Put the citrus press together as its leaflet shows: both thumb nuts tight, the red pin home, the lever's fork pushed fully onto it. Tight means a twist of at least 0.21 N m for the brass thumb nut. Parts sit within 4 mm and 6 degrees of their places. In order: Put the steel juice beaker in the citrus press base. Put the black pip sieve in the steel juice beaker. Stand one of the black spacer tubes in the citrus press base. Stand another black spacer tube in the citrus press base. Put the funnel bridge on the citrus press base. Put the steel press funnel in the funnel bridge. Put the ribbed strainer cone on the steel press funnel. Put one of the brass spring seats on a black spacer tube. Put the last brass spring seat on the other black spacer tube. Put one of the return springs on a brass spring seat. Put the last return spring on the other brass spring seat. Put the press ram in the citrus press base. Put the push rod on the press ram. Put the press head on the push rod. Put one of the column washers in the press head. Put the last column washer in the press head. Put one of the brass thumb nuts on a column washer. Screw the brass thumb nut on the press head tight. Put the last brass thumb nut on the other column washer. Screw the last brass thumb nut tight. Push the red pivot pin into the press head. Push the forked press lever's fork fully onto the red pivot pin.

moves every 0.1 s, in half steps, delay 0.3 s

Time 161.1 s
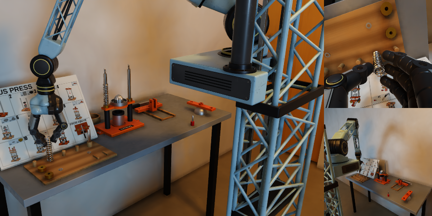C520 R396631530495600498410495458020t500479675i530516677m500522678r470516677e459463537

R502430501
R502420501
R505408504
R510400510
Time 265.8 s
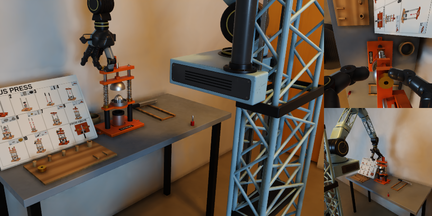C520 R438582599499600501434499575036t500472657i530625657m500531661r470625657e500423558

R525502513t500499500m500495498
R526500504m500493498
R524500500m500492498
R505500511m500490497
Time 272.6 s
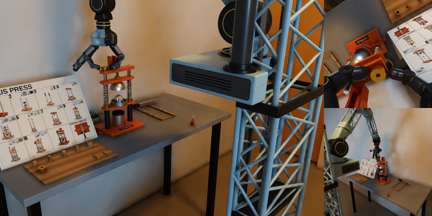C520 R439582605500600500405500469037t500469657i530625657m500529660r470625657e508424573

R500500500500498500500
hold
hold
hold
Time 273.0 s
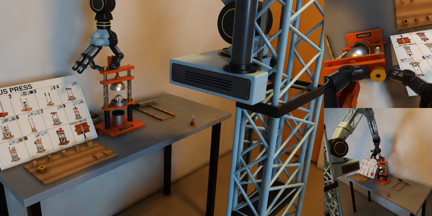C520 R439582605500600500416500445037t500469657i530625657m500529660r470625657e510425576

R500498497t500504500m500497500
R499498494t500508500m500493500
Rt500511500m500490500
Rt500501500m500498500
Rt500503498i500497503m500493496r500496504
Rt500508495i500493506m500485491r500493506
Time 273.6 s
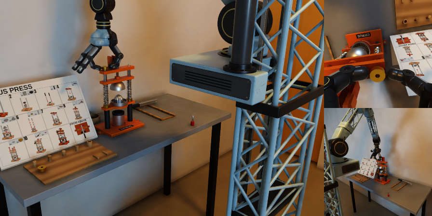C520 R439582604500600500416500445032t500472657i530625657m500527660r470625657e510425576

Rt500513492i500493506m500479487r500493506
Ri500492506m500481489r500492506
Rt500515493i500492506m500478489r500492506
Ri500492506r500492506
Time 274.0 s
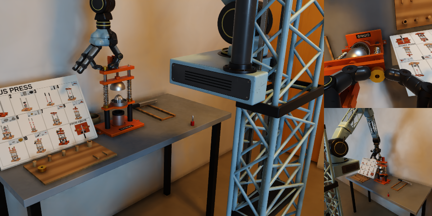C520 R439582604500600500416500445023t500475657i530622659m500521658r470622660e510425576

R498498499i500492505r500492505
Rt500515493i500492505r500492505
R498500499500504500500i500493504r500493505
R498500499500520500500i500492504r500492504
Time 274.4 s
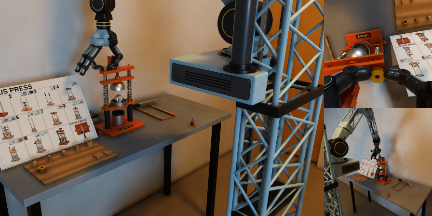C520 R439582604500600500416500445021t500476657i530613667m500520658r470613667e510425576

R498498499500540500500r500495503
R497500500500560500500i500494503r500500499
R497500500500572500500i500494503r500498501
R497498500500576500500
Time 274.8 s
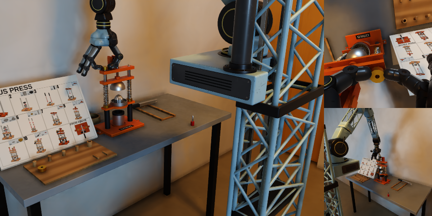C520 R439582604500600500413499451021t500476657i530603672m500520658r470604673e509425575

R499500502498576499500r500495502
R499500502498576499500
R499500502500574500500
R500500503500562500500r500497501
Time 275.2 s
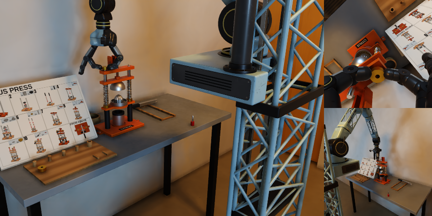C520 R439582604499600500400499498021t500476657i530596676m500520659r470600674e506424570

R505500506500546500500
R506498509500524500500t500512494m500481490
R507498507
R509500509500502500500t500511495m500482491
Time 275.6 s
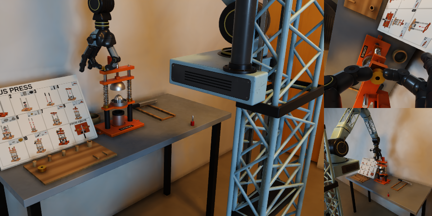C520 R438582603499600500412500548017t500478656i530595676m500519658r470596676e502424564

Rt500510495m500483491
R509500509498504499500t500509495m500484492
R507500510498518499500m500485492
R507500510500534500500
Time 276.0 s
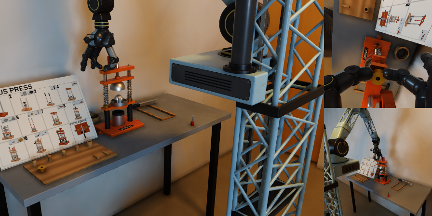C520 R437582603499600501418499557017t500479656i530595676m500519658r470594676e501424562

R509500509500538500500
R510500510499534502500
R512500511497522500500
Rt500507497
